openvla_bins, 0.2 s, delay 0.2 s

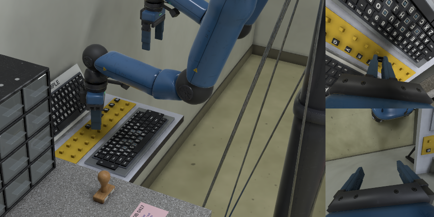R -36 -241 1941, -5 85 52, -42 45 -79, 94. L -202 45 1652, -5 85 52, 3 52 -85, 16. Base. Camera 952, 5 -85 -52

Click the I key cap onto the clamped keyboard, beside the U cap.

128 128 128 128 128 128 255 155 129 132 131 70 92 36 128 128 128
